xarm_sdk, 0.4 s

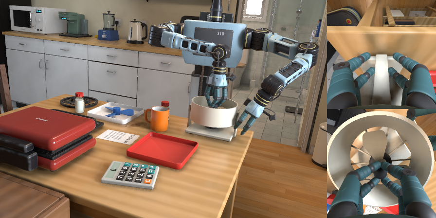R 455 47 135, 0 0 -100, 79 61 0, 0, tips 20 -8 129, 19 6 130, -19 6 129, -19 -12 129. L 479 167 51, -9 -43 -90, 98 -22 0, 45, tips 19 31 131, 19 -30 131, -19 -21 131, -19 21 131. Base. Camera 1735 33 498, -94 -15 -30, -18 98 6
right.set_servo_cartesian([455.4, 46.8, 135.1, 179.7, 0.0, 127.6])
right.set_gripper_position(0)
right.move_thumb(19.7, -8.1, 129.4)
right.move_index(18.6, 5.8, 129.7)
right.move_middle(-18.6, 6.1, 129.1)
right.move_ring(-18.6, -11.8, 129.3)
left.set_servo_cartesian([479.2, 167.3, 50.8, 180.0, 26.0, 77.4])
left.set_gripper_position(340)
left.move_thumb(18.6, 30.6, 131.2)
left.move_index(18.6, -30.3, 131.1)
left.move_middle(-18.6, -21.0, 130.8)
left.move_ring(-18.6, 21.4, 131.0)
base.move(0.0, 0.0, 0.0)

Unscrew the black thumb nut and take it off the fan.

right.set_servo_cartesian([456.2, 44.8, 135.6, 179.9, 0.0, 192.2])
right.move_thumb(19.0, -1.2, 126.5)
right.move_index(18.6, -7.5, 123.2)
right.move_middle(-18.6, -4.4, 123.9)
right.move_ring(-18.6, -0.6, 124.5)
left.set_servo_cartesian([479.6, 168.9, 49.1, 180.0, 25.7, 77.4])
left.set_gripper_position(344)
left.move_thumb(18.6, 30.6, 130.8)
left.move_index(18.6, -30.9, 131.4)
left.move_middle(-18.6, 0.5, 123.1)
left.move_ring(-18.6, 0.8, 123.2)
base.move(-0.1, 0.0, 0.0)
